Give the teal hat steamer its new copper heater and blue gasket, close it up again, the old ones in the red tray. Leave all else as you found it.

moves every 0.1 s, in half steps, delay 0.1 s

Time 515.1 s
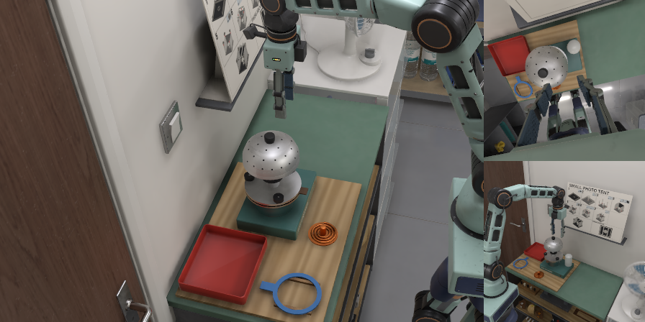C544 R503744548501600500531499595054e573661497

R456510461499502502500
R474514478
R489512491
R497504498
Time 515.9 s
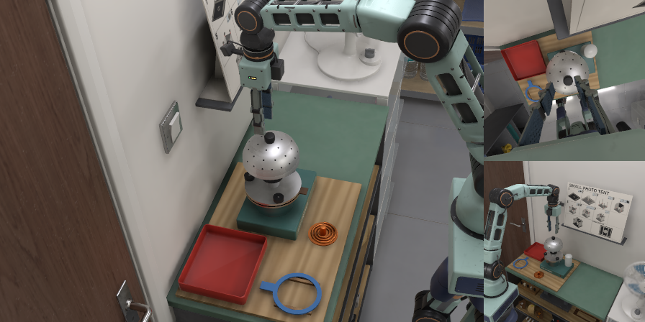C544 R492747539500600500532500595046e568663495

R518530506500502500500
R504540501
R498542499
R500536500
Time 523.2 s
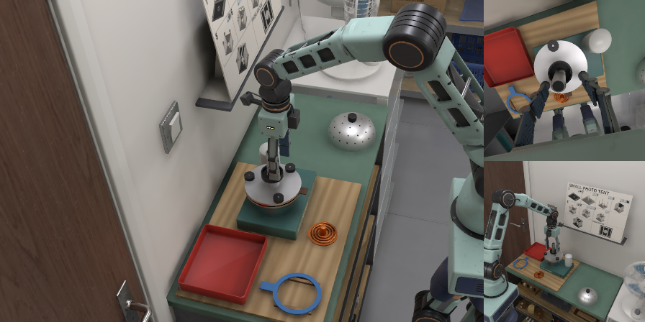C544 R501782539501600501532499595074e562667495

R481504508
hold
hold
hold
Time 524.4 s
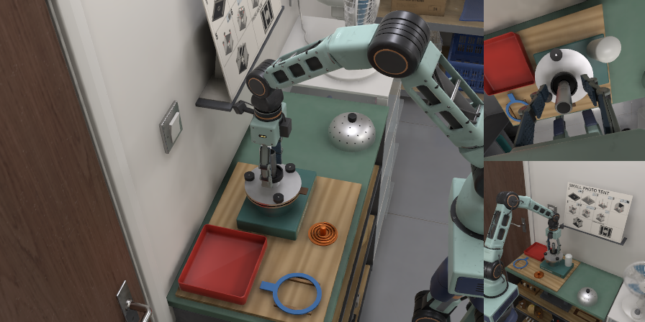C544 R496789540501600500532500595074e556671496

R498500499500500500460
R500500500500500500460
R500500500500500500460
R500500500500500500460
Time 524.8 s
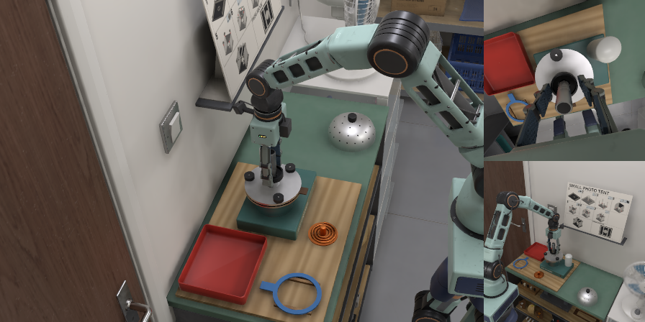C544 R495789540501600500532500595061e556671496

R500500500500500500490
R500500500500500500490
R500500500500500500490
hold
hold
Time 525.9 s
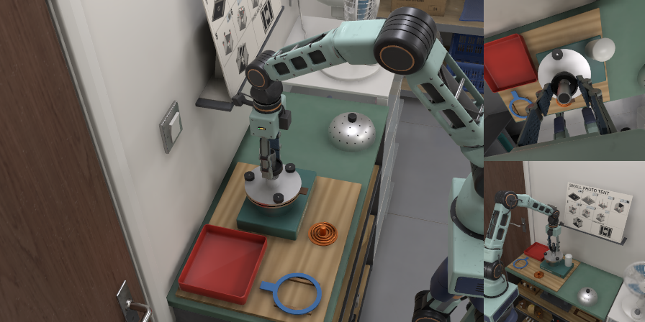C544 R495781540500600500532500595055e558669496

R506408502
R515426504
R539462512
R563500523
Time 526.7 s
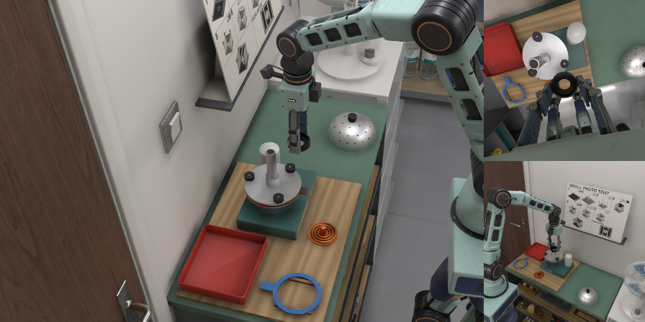C544 R515771546500600500532500595055e574660496

R563582523
R560588521e477512517
R551592519
R546598515
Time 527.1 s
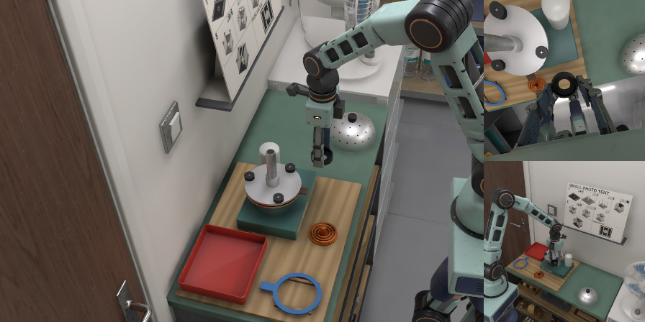C544 R529790551501600499532500595055e572662500

R539602515
R530602510
R520596507
R509582505
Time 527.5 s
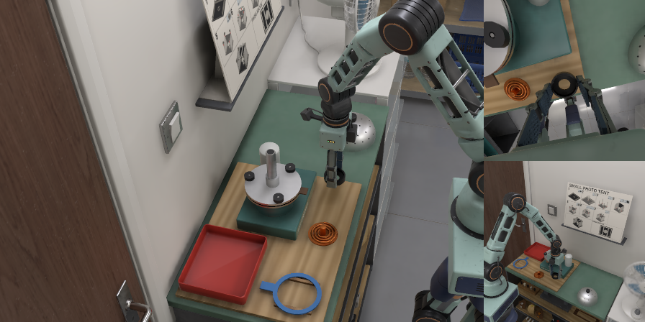C544 R537813554501600499532500595055e563669509

R504562501
R503540500
R500518500
R500506500500502500519
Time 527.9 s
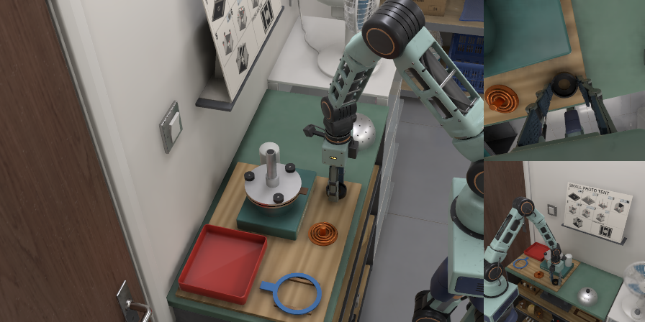C544 R538825554501600500532500595055e557676517

hold
hold
hold
hold
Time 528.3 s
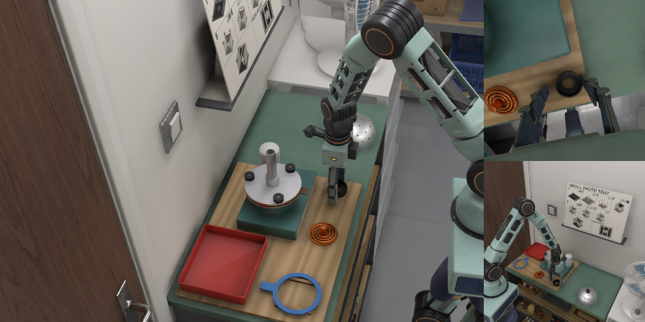C544 R538825554501600500533500594074e557677518

hold
R500482500500504500500
R498464499500512500497
R496456499500542500500
R493458500500576500493
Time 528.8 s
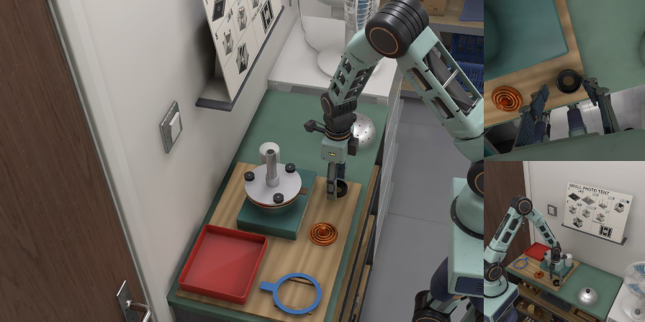C544 R537820554501600500541500591071e558675515

R485456503500598500500
R479454504500608500496
R475452503500614500500e480502441
R473454502498614499496e477506442
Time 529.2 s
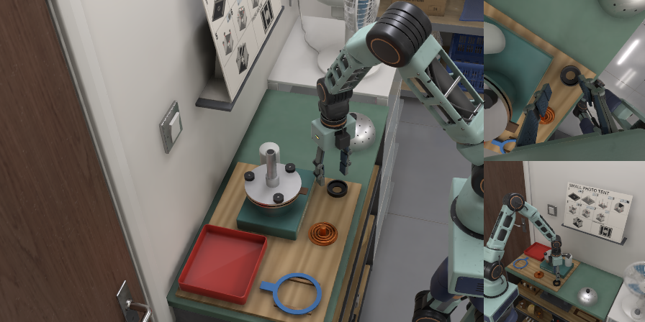C544 R534810555500600500592500539062e557672505

R469456501498614499500e475510448
R468458503500614500496e475514450
R466460504500614500500
R465460503500614500496
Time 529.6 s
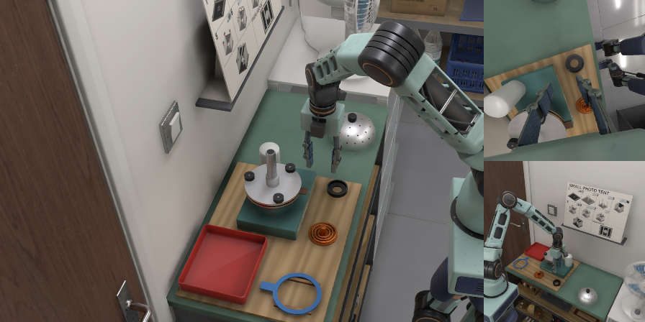C544 R527800555500600500589500454053e552674492

R463462502498614499500
R463464499498614499496
R460466500500616500500e468536460
R457470497500614500496e466540462
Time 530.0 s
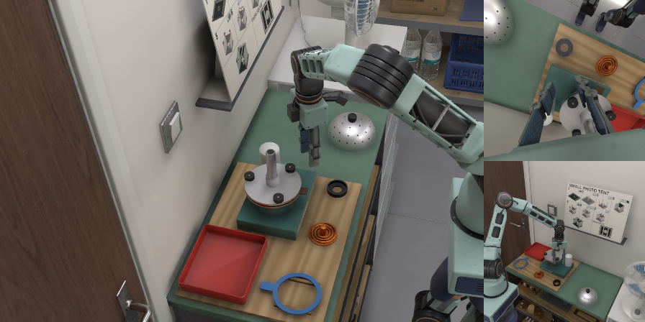C544 R519791556501600500522499402045e546679484

R455474493500614500500e466542466
R456482489500614500497e469542468
R465500480500606500500e472542468
R475516476498592499500e476540469
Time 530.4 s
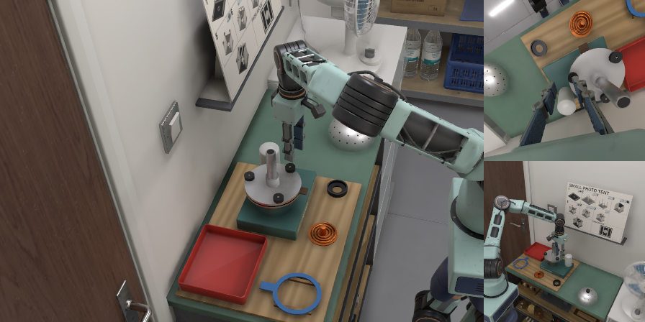C544 R509786554500600500441500419037e539688476

R487520480500570500500e484530478
R497514488500546500500e492518484
R502508494499524502500e496510492
hold
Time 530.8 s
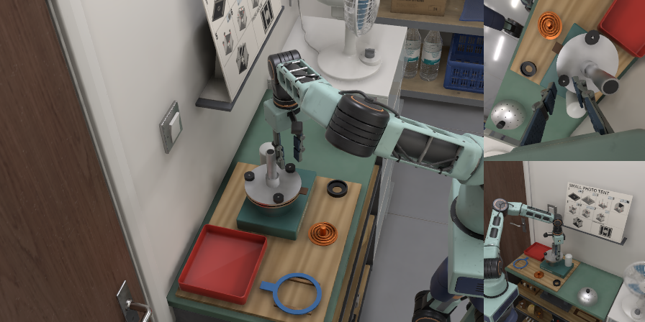C544 R507789550501600500411501454037e535695470

hold
hold
R500502500500478500500
R500506500500456500500
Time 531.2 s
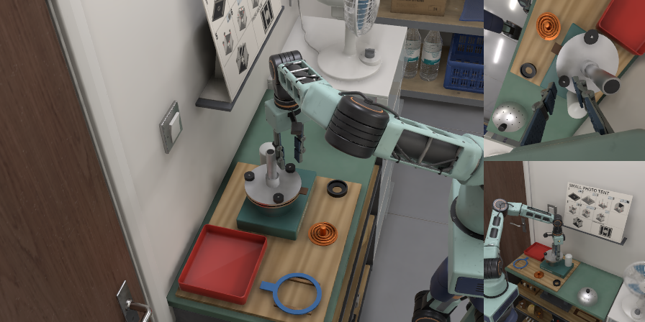C544 R507790550500600500411500454037e535695470

R500510500500446500500
R500510500501444498500
R500512500502454501500
R500512500500468500500
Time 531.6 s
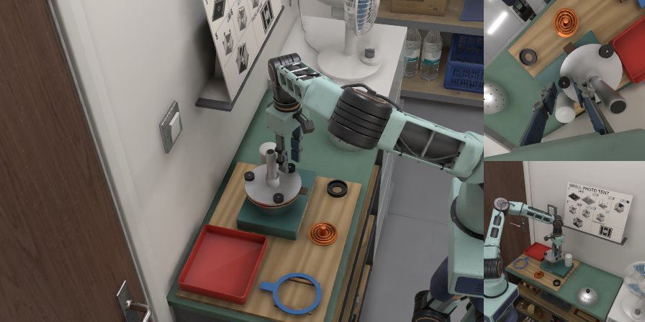C544 R507792550501600500437501423037e536692472

R500514500500484500500
R500516500500494500463
hold
R500504500
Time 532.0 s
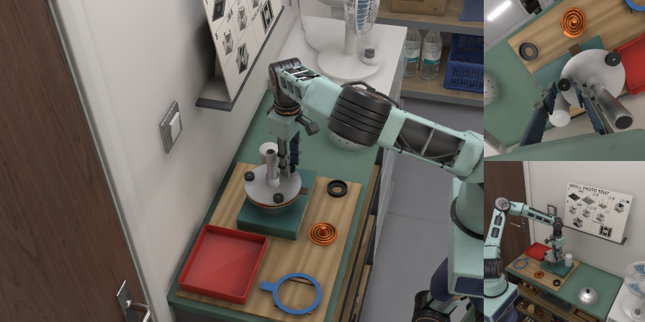C544 R507795550501600500446500416034e536692474

hold
hold
hold
hold
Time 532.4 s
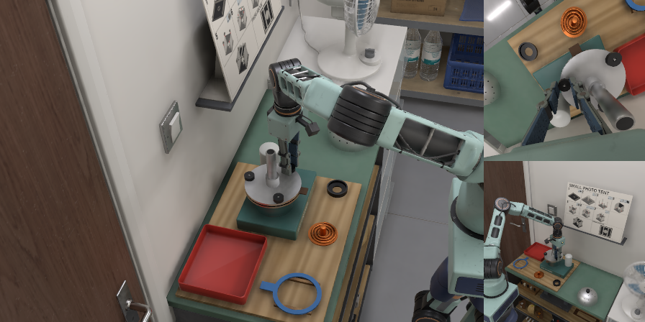C544 R507795550501600500446500416025e536692474

hold
R500500500500452500500e505490506
R499500502500402500500
R499500502500386500500
R500500500502384501500
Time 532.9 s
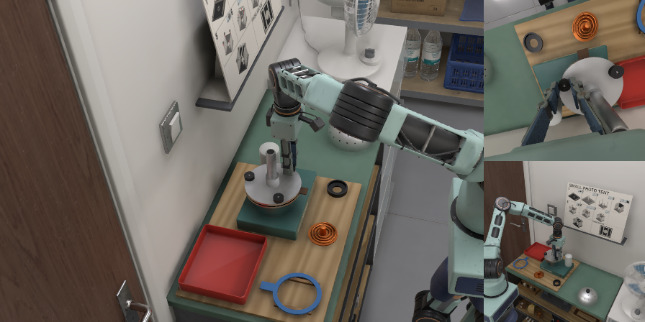C544 R507795550501600500478500402025e537689476

R500500500502384501500
R500500500500384500500e524472528
R499500502499384502500
R499500502499382502500
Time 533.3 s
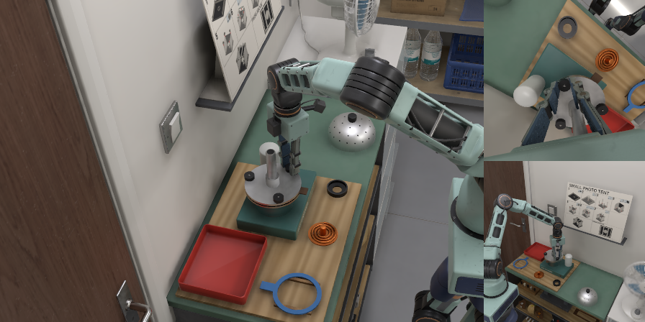C544 R507795550501600501562500421025e543682482

R499500502500382500500
R499500502500384500500e521478529
R499500502500384500500
R499500502500384500500
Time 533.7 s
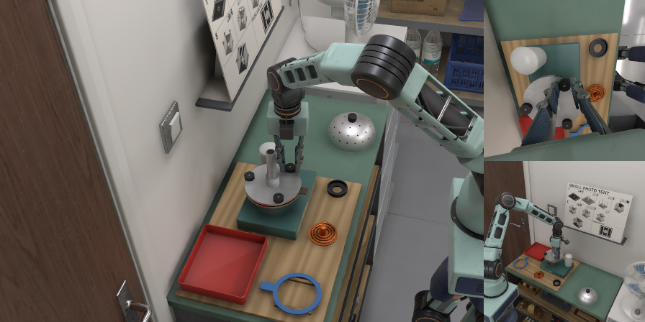C544 R507795550501600501600499499025e548677489

R499500502500384500500
R499500502500384500500
R499500502500384500500e519490527
R499500502500384500500
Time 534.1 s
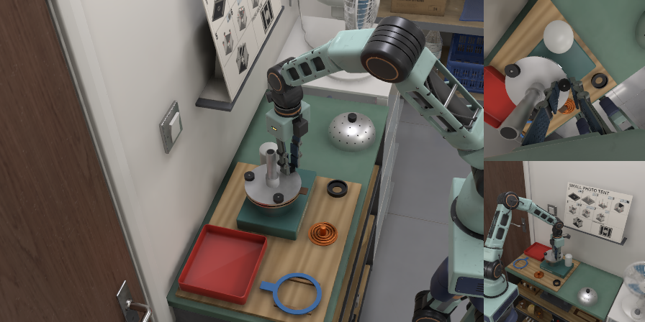C544 R507795550501600500564499577025e553673496

R499500502500382500500
R499500502500384500500
R499500502500384500500
R499500502500384500500
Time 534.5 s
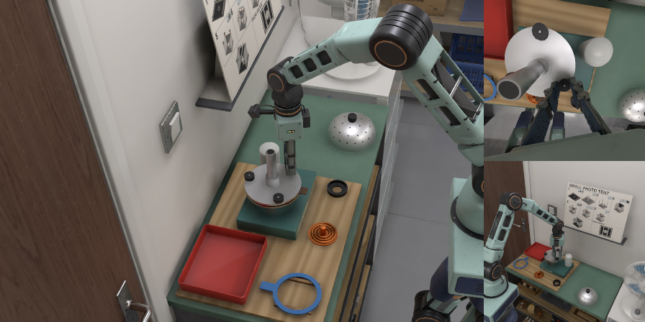C544 R507795550501600500482500598025e558671502

R499500502500382500500
R499500502500382500500e515496524
R500500503500384500500
R500500503500386500500
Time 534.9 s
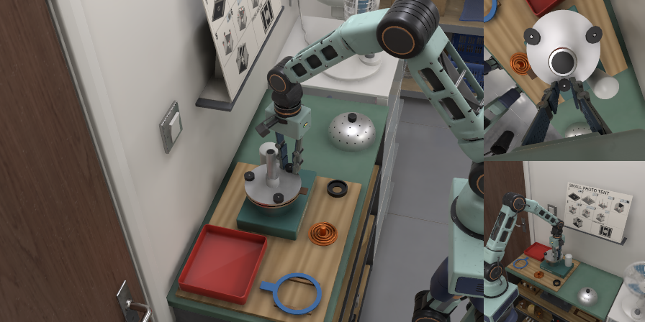C544 R507795549501600500412501547025e562670508

R500500503500384500500
R499500502500384500500
R499500502500382500500
R500500503501392498500
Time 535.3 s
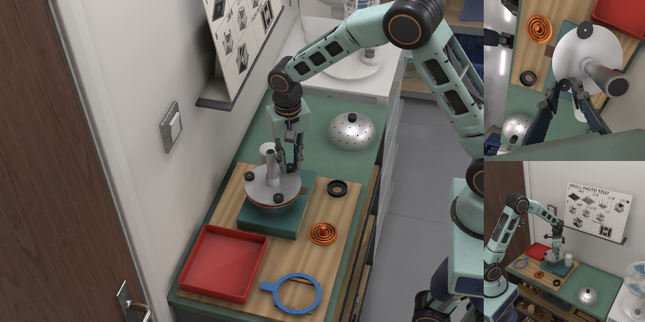C544 R507795549500600500407500462025e565669515

R500500503500432500500e515502524
R500500503500478500500
hold
hold
